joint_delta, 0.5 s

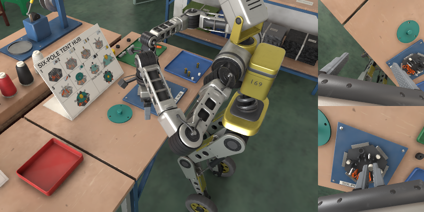R joints 85 -1 -89 75 -95 90 44, 436 74 104, -1 0 -100, 52 -85 0, 12. L joints 124 95 -98 129 -75 112 -106, 271 377 240, 0 0 -100, 60 -80 0, 110. Torso joints 390. Base. Camera -110 1018 997, 32 -63 -71, -87 -48 4

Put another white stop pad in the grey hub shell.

R452404466350467447474488 L500501500500500500499500 B500500500
